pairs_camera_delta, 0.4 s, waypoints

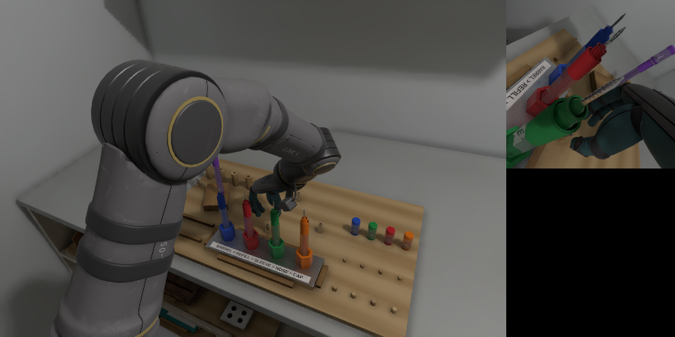R 30 96 685, 10 80 59, -79 -30 53, 24, tips 13 21 105, 20 58 105, 6 58 105. Base. Camera 1354, -9 -80 -59

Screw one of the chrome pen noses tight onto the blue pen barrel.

position x=+4 y=+36 z=+27 rotation rx=-0.1 ry=+0.8 rz=+1.3 grip=-1 thumb thumb_x=-1 thumb_y=+0 thumb_z=+0 index index_x=+0 index_y=+0 index_z=+0 middle middle_x=+0 middle_y=+0 middle_z=+0 | base forward=+0 left=+0 turn_left=+0.0
